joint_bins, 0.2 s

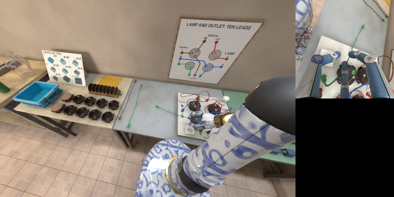R joints 12 12 -31 139 52 58 -77, 348 -56 128, 27 55 -79, 96 -17 21, 24, tips 0 -20 146, 17 10 147, -17 10 147. Torso joints 518. Base. Head 12 52. Camera 14 166 716, 61 12 -78, 20 -98 0

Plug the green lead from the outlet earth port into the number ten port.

101 135 125 129 149 121 197 43 128 128 128 128 128 128 128 128 128 129 128 128 128 128 128
